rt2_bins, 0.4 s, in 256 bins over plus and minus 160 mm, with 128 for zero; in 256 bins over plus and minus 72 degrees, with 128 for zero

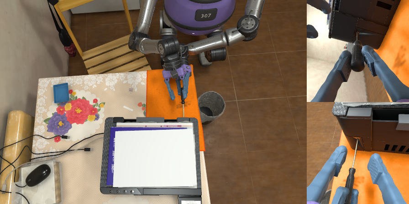R 659 -207 174, 78 16 -60, -7 -94 -34, 36. L 610 -176 87, 100 -8 0, -4 -51 -86, 16. Camera 1012 -321 1142, -32 0 -95, 7 100 -2

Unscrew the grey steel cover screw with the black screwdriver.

0 128 128 128 128 128 128 164 127 130 126 128 128 128 255
